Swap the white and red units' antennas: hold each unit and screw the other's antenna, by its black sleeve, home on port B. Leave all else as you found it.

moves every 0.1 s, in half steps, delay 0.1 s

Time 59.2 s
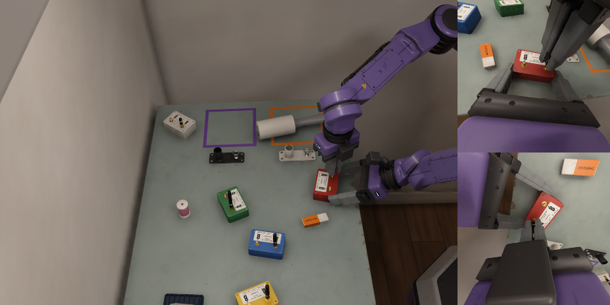C550 R544745433500600500415500447007e610682485 L544753428417551522526501597079e614661368

R500500500500362500500
R500500500500362500500
R500500500500362500500
R500500500500362500500
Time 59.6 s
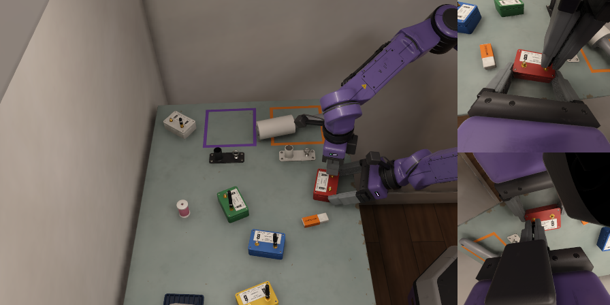C550 R544744433500600500482500402007e610682484 L544753428417551522526501597079e614661368

R500500500500362500500
R500500500500362500500
R500500500500362500500
R500500500500362500500
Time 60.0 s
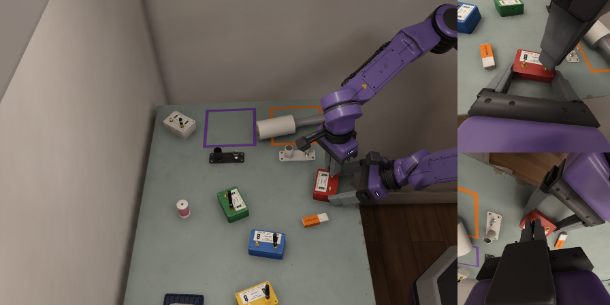C550 R544744433500600501561500420007e610682484 L544753428417551522526501597079e614661368

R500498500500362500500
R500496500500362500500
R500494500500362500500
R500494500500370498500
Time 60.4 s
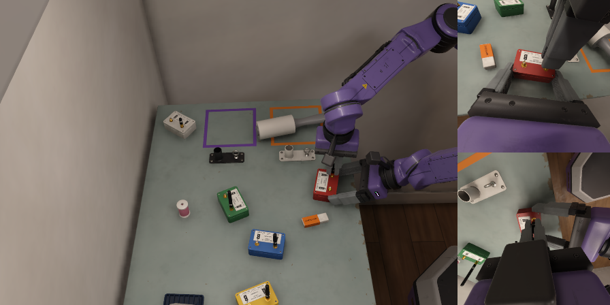C550 R544744433500600500600500492007e610681484 L543753428417551522526501597079e614661368

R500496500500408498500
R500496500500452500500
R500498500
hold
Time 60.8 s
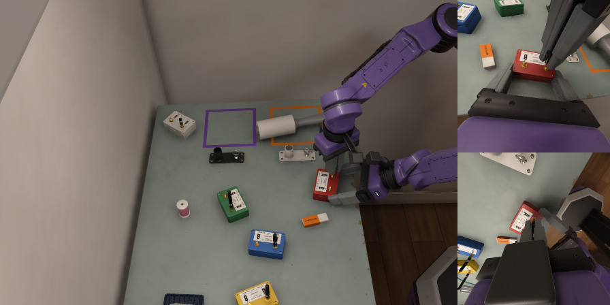C550 R544743433500600500587500550007e610681484 L543753428417551522526501597079e614661368

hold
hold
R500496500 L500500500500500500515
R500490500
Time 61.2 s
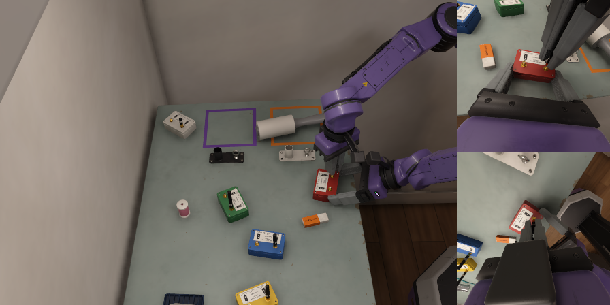C550 R544743433500600500586500551008e610681484 L543753428417551522526501597079e614661368

R500480500
R502474500 L502496500
R502462500 L514480496
R502446500 L525458493
